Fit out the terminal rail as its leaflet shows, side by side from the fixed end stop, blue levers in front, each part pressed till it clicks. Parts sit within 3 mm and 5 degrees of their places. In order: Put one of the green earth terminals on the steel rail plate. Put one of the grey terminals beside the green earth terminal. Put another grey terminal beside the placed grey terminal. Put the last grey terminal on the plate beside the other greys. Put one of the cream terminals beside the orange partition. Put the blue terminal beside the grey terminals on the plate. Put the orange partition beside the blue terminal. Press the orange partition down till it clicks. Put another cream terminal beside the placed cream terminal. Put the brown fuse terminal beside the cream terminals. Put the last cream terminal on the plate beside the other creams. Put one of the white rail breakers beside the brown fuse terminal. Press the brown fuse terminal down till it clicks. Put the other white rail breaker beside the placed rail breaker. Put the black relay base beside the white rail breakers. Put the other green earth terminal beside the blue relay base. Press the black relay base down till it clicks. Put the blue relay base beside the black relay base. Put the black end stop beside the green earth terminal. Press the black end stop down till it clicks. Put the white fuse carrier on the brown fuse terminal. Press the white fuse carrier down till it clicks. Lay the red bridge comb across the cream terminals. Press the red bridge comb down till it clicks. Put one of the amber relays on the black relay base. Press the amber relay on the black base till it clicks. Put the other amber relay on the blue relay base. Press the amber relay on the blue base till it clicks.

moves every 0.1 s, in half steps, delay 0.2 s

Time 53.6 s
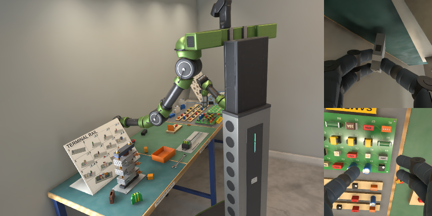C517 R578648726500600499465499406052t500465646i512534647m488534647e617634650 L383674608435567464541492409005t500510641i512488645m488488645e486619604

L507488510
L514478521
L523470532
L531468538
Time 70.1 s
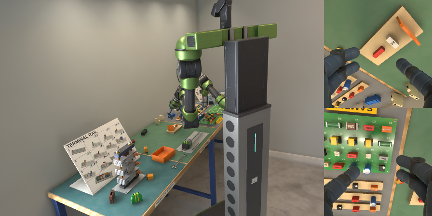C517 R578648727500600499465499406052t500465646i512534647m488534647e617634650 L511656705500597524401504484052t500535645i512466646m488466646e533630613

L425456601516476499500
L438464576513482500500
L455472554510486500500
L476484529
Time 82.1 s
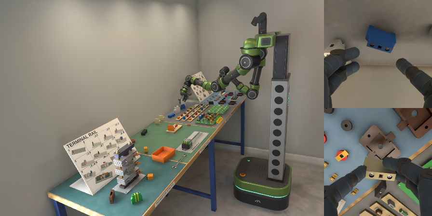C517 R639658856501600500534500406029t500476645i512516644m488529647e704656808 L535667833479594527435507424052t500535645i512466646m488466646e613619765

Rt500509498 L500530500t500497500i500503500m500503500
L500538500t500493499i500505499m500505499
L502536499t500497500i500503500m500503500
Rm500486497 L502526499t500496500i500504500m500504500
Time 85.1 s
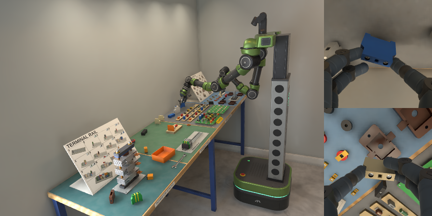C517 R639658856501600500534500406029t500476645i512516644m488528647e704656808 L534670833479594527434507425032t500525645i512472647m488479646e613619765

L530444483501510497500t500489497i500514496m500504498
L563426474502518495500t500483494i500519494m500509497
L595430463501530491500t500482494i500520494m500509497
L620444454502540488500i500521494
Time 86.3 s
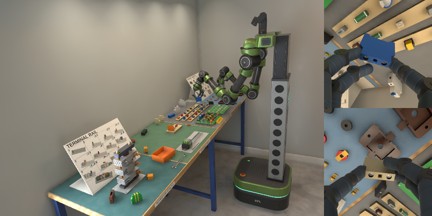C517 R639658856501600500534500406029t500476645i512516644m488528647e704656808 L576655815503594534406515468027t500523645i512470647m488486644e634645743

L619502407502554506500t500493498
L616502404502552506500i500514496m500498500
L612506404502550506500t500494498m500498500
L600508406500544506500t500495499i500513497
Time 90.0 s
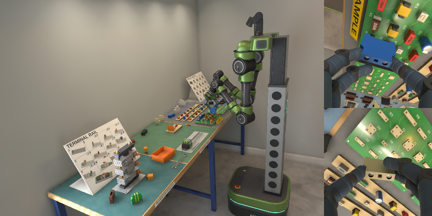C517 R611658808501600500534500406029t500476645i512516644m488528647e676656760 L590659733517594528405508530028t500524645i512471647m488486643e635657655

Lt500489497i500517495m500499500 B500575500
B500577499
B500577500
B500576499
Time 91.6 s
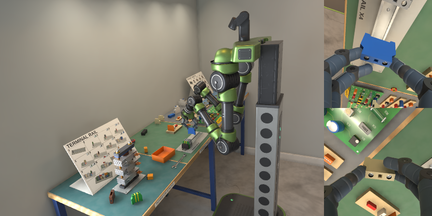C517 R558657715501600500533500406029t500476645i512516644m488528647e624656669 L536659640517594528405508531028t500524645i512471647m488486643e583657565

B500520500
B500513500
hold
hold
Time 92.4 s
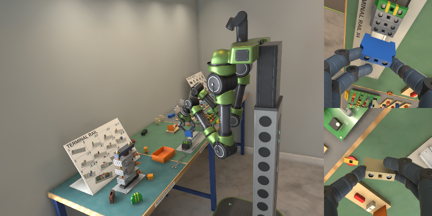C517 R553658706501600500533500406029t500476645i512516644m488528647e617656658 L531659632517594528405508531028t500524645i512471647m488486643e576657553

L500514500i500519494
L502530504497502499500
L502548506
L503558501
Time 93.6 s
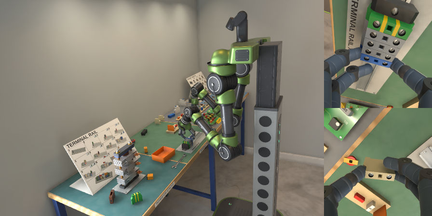C517 R552658706501600500533500406029t500476645i512516644m488528647e617656658 L531674631518595527406509532028t500523645i512471646m488486643e581657546

Lt500488497i500522495m500502500
L499526494t500483494i500521496m500504499
Lt500481493i500523496m500505499
Li500523496
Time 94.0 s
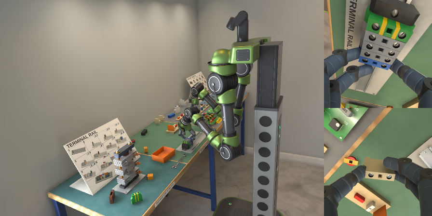C517 R553658706500600500533500406029t500476645i512516644m488528647e617656658 L531675631518594528406509532027t500522644i512469645m488487643e581656546

Li500523496
Lt500483494i500523496
L504518494t500486495i500521497m500498500
L505506496t500496499i500513499m500490503
L505498496t500508501i500503501m500481504
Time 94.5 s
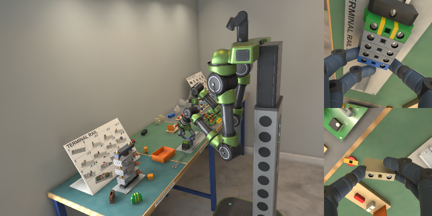C517 R553658706500600500533500406029t500476645i512516644m488528647e617656658 L530675632519594527406510532024t500521644i512468646m488491642e581657546

L507494497t500512502i500499501m500480504
L507492497t500512502
L507490497t500508501m500493500
L506482498t500502500
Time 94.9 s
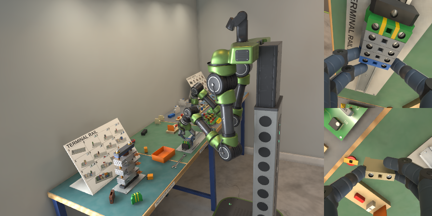C517 R552658706501600500533500406029t500476645i512516644m488528647e617656658 L531674631518595526406510532042t500530645i512469647m488472647e581657546

L506470498
L492452517499500503500t500507500i500492500m500491500
L470438547495500504500t500509500i500490500m500490500
L446438588492502506500
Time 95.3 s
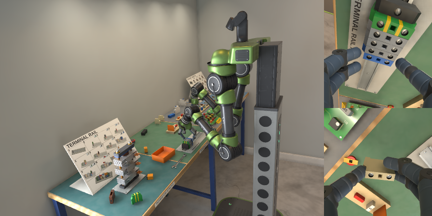C517 R552658706501600500533500406029t500476645i512516644m488528647e617656658 L531671631518595527406509532049t500534646i512468647m488468646e580657548

L429450624486502508500
L419462647483502512500m500498500
L422470659481502512500
L425474662482504514500
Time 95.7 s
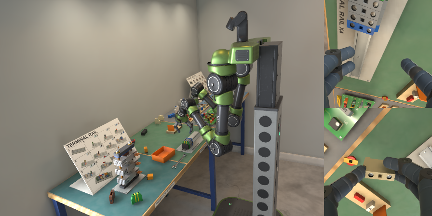C517 R552658706501600500533500406029t500476645i512516644m488528647e617656658 L524663643515596523406508532066t500543646i512459647m488459646e569657564

L433476663480504515500
L442486659481504517500
L451500651481506517500
L465520621485506515500
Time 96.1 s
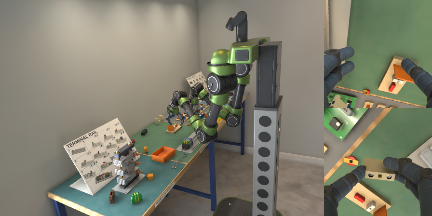C517 R552658706501600500533500406029t500476645i512516644m488528647e617656658 L510659669509599511406505533067t500543646i512458647m488458646e556648592

L477536579
L489538541496502506500
hold
hold
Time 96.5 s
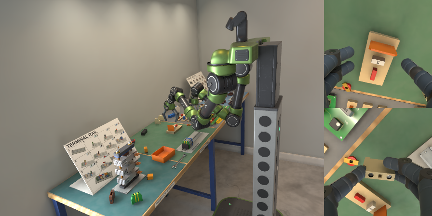C517 R552658706501600500533500406029t500476645i512516644m488528647e617656658 L503660691502600500407501535067t500543646i512458647m488458646e551636611

L501504497
L501502497
hold
L501502497
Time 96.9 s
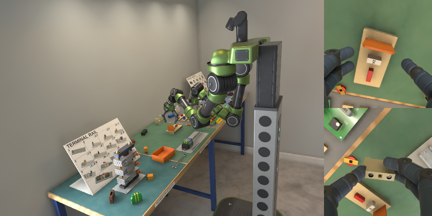C517 R552658706501600500533500406029t500476645i512516644m488528647e617656658 L502663693500600500407500536067t500543646i512458647m488458646e551635612

L500518496
L500536496501502502500
L500548496t500494500i500505500m500505500
L501548497t500497500i500503500m500503500
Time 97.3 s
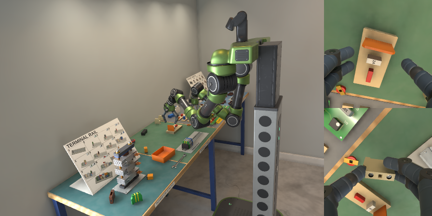C517 R552658706501600500533500406029t500476645i512516644m488528647e617656658 L502665693500600500407500536067t500543646i512458647m488458646e551636611

L501534497t500495500i500505500m500505500
L501520497t500495500i500505500m500505500
L499508498t500495500i500505500m500505500
Lt500494499i500504500m500504500
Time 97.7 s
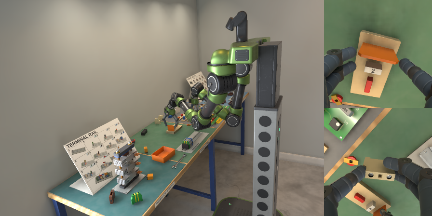C517 R552658706501600500533500406029t500476645i512516644m488528647e617656658 L502673693500600500407500537059t500538646i512462647m488462646e552637609

L497500499t500485496i500512498m500511498
Lt500477493i500519496m500517496
L497498499t500482495i500517496m500512497
Lt500487498i500517498m500505500
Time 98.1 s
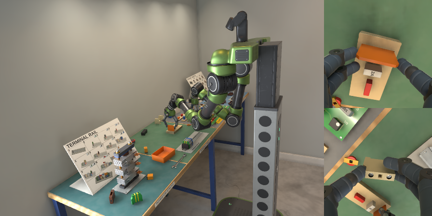C517 R552658706501600500533500406029t500476645i512516644m488528647e617656658 L502673693500600500407500537048t500533645i512464647m488471646e552637609

Lt500494500i500515498m500497502
Lt500497501i500513499m500494502
Lt500498500i500511498m500493501
Lt500498500i500509499m500494501
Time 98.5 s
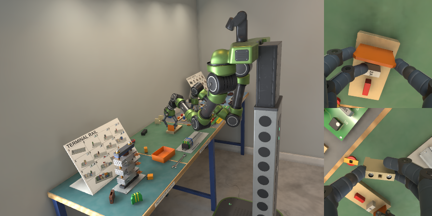C517 R552658706501600500533500406029t500476645i512516644m488528647e617656658 L501673693500600500407500537044t500531645i512462647m488478645e551637609

Lt500498500i500507499m500495501
Lt500498500
R511492491 L501496497t500498500i500506500m500497501
R529482477 L500492496t500498500i500505500m500498500
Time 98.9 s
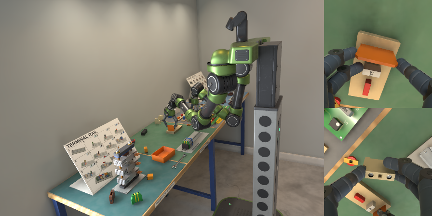C517 R552658706501600500533500406029t500476645i512516644m488528647e617656658 L502673693500600500407500537050t500534646i512463647m488471646e551637609

R544474466 L500484496m500498500
R551470461 L500474496t500498500
R542476467 L501468497i500505499
R526484480 L501468497t500497499i500507499m500501500
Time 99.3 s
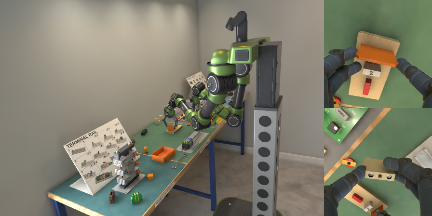C517 R556656704500600500533500406029t500476645i512516644m488528647e619657657 L501673693500600500407500536051t500534646i512464647m488469647e551637609

L507458486t500496499
L519434468501500502500
L540416435502500504500t500492498i500510498m500504499
L563414397502502506500t500487497i500514497m500508498
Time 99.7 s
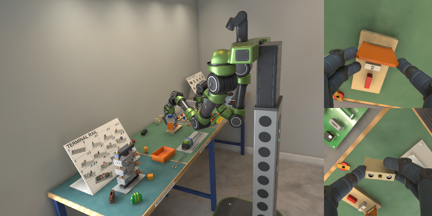C517 R561653700500600500533500406029t500476645i512516644m488528647e622657655 L502667693500600500407500537051t500535646i512464647m488469647e551637610

L580428366502502506500t500485497i500515497m500508498
L588446345502502506500t500487498
R500498496 L589466336t500491498i500513498m500501500
L587484331500500500500t500494499i500512498m500497501
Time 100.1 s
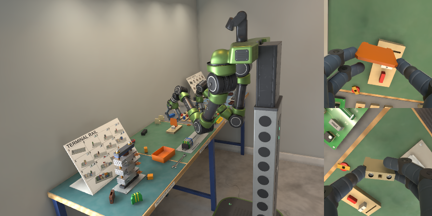C517 R561653700500600500533500406029t500476645i512516644m488528647e622657655 L512653676496600502407496537045t500532645i512463647m488476645e558646598

L581502337498500496500t500497500i500510499m500495501
L572520348497498493500t500498500i500509499m500495501
L559534377494498492500
L542542415492498492500t500496499i500511498
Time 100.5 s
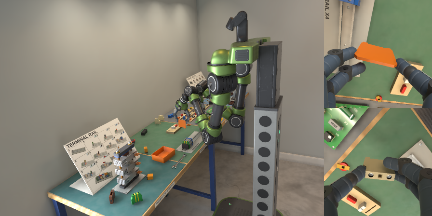C517 R561653700501600500533500406029t500476645i512516644m488528647e622657655 L525650652495600504407494537047t500532645i512463647m488474645e565653583

L525538450492498492500t500493499i500512498m500501500
Lt500491498i500513498m500503499
L503512492t500490498
hold
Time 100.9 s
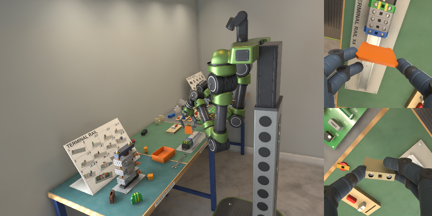C517 R561653699501600500533500406029t500476645i512516644m488528647e622657655 L533656636499600501407499536049t500534645i512464646m488472646e570657567

Lt500492499i500511499
hold
L501500497t500494500i500510499m500499501
L500514496m500498501
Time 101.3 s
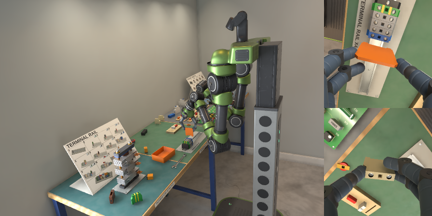C517 R561653700501600500533500406029t500476645i512516644m488528647e622657655 L533657635501600500407501536047t500532645i512463647m488474645e571657566

L499532494498500501500t500496500
L499550494t500496499i500509499m500498500
L500560496t500497499i500508499m500498500
L501556497t500497499m500498500
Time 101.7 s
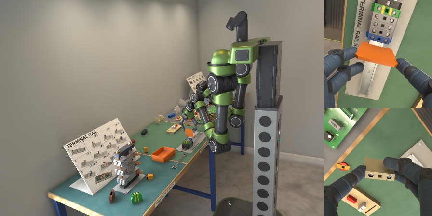C517 R561653700501600500533500406029t500476645i512516644m488528647e622657655 L533661635501600499407501536048t500533646i512463647m488473646e571657565

L500548496t500496499i500510498m500499500
L500532496504500498500t500492499i500512498m500502500
L499522494506500498500t500490498i500513498m500504500
L498514494506500498500t500489498i500513498m500505499
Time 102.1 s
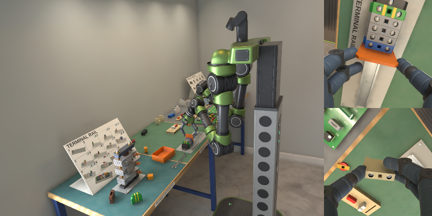C517 R561653700501600500533500406029t500476645i512516644m488528647e622657655 L533670634501600499407501536049t500534646i512464647m488471646e574657558

L498512494506500498500t500490498i500512498m500502499
Lt500493499i500511499m500499500
Lt500495499i500509499m500497501
Lt500496500i500509499m500497501
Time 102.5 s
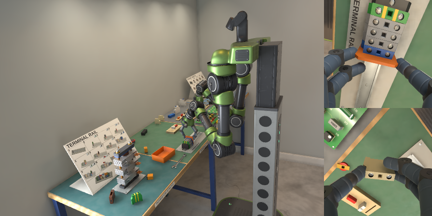C517 R561653700501600500533500406029t500476645i512516644m488528647e622657655 L532673634502600502407501536046t500533645i512463647m488475645e574657555

Lt500497500
Lt500496500
Lt500495499i500510499
Lt500497500i500505500
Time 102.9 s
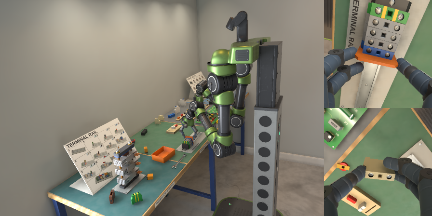C517 R561653700501600500533500406029t500476645i512516644m488528647e622657655 L532673634502600502407501536049t500534646i512464647m488472646e575657555

L501500497t500499500i500500501
L501498497t500502500i500498500m500499500
Lt500503500i500497500m500497500
Lt500504500i500497500m500495500
Lt500506500i500495500m500490500
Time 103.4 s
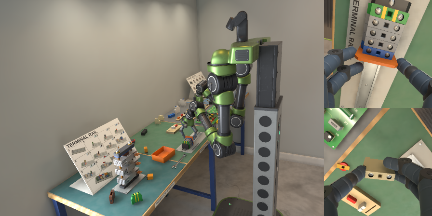C517 R561653700501600500533500406029t500476645i512516644m488528647e622657655 L532672633502600502407501536052t500535646i512461647m488471646e575657555

Li500498500m500491501
Li500501500
hold
Lm500498500
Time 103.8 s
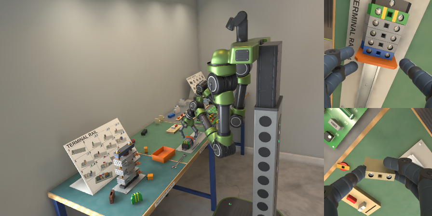C517 R561653700501600500533500406029t500476645i512516644m488528647e622657655 L532672633502600502407501536063t500541646i512458647m488462647e575657555

L504490498
L506472498
L514458492
L526456485
